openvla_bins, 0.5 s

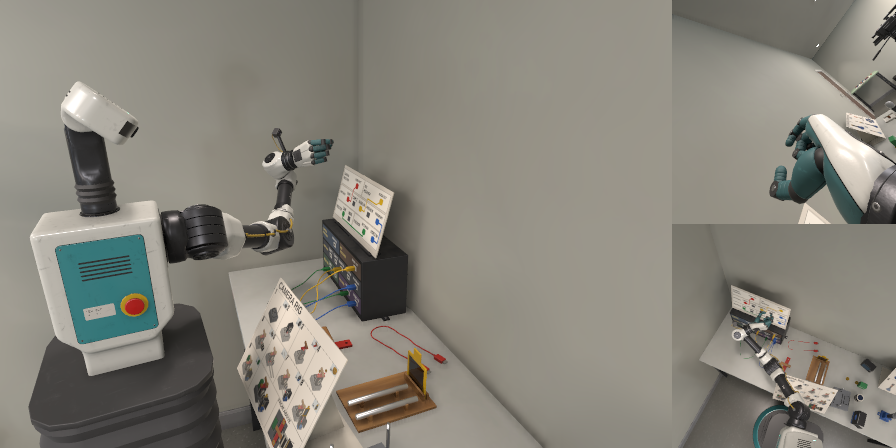R -5 -253 1364, 97 -21 9, 9 0 -100, 19, tips 16 23 106, 17 71 107, 6 43 73, -10 40 66, -21 39 59. Base. Camera 824, -2 -94 -33

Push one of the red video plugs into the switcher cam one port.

170 104 63 148 198 89 56 128 128 128 128 128 128 128 128 128 128 128 128 128 128 128 128 128 128
